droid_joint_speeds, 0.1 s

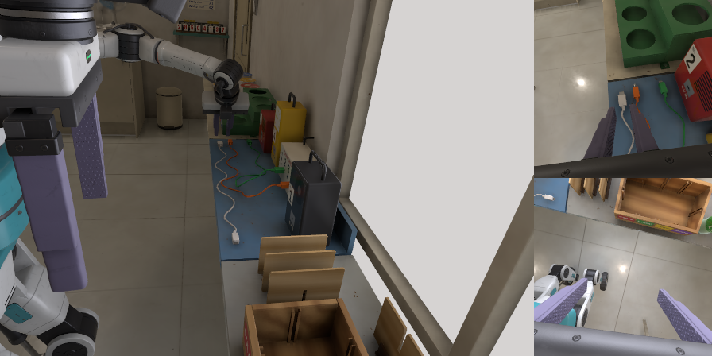R joints 152 76 -114 118 -59 115 -135, 301 -360 278, 0 0 -100, 0 -100 0, 128. L joints 90 42 -98 79 -118 101 122, 554 420 70, 4 57 -82, 100 -7 0, 26. Torso joints 348. Base. Camera 378 -673 488, 26 85 -46, 96 -25 8

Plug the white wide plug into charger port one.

[0.00, 0.00, 0.00, 0.00, 0.00, 0.00, 0.00, 0.00, -0.06, 0.05, -0.02, -0.01, -0.04, -0.08, -0.02, 0.80, -0.001, 0.000, 0.000, 0.00]
